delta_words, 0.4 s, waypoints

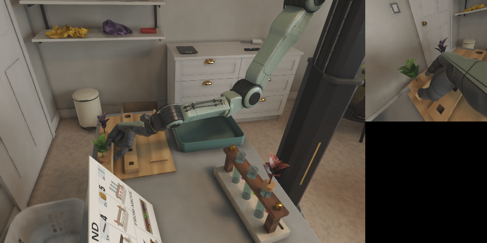R -242 582 650, -54 67 -51, -69 0 73, 29, tips 20 23 149, 19 90 150, 8 52 89, -13 49 80. Base. Camera 671, 2 56 83, 100 -3 0

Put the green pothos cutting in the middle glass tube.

R left 22 down 7 near 21 tipaway 0 close 1t500500500i500499499m500500500r500500500 B500500500
